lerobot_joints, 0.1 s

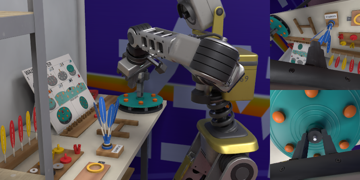R joints 100 120 -110 117 -100 82 23, 205 -519 71, 0 0 -100, -43 -90 0, 30. L joints 128 63 -105 133 -54 59 -164, 310 99 292, 6 -57 -82, 77 55 -33, 0. Torso joints 398. Base. Camera 416 1164 582, -10 -95 -28, -99 11 1
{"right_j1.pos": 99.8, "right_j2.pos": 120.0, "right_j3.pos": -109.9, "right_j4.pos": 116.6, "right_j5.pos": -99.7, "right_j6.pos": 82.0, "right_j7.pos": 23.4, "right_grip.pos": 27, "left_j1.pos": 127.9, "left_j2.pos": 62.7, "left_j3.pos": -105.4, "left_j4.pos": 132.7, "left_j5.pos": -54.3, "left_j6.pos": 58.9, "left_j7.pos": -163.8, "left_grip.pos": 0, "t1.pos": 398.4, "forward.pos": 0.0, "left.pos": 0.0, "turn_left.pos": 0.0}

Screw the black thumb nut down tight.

{"right_j1.pos": 99.8, "right_j2.pos": 119.8, "right_j3.pos": -109.3, "right_j4.pos": 116.5, "right_j5.pos": -99.4, "right_j6.pos": 82.6, "right_j7.pos": 49.9, "right_grip.pos": 0, "left_j1.pos": 128.2, "left_j2.pos": 62.6, "left_j3.pos": -105.1, "left_j4.pos": 132.4, "left_j5.pos": -53.9, "left_j6.pos": 59.3, "left_j7.pos": -163.8, "left_grip.pos": 0, "t1.pos": 395.2, "forward.pos": 0.0, "left.pos": 0.0, "turn_left.pos": 0.0}
